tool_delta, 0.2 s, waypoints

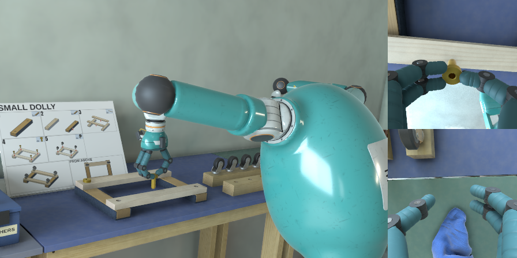R 340 401 1960, -21 96 -17, -65 -1 76, 47, tips 0 -32 146, 12 32 147, -12 32 146. L -84 431 1380, 4 100 3, 72 -5 69, 15, tips 0 18 129, 12 -14 131, -12 -15 131. Base. Camera 535, 2 19 98, 100 -9 0

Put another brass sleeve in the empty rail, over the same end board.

R501500500500500500499t500500500i500500500m500500500 L503449498500501482486t500482489i500518488m500516490 B500500500
